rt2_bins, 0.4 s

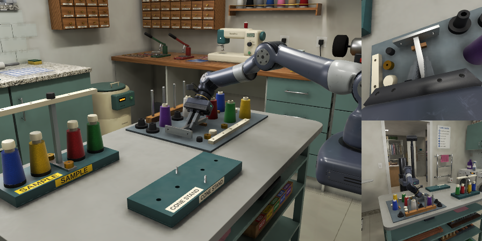R 708 -22 831, 0 70 -71, 100 0 0, 14. Base. Camera -34 1047 1274, 56 -77 -31, -81 -59 -1

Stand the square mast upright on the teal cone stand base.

0 113 151 158 110 128 127 254 128 128 128
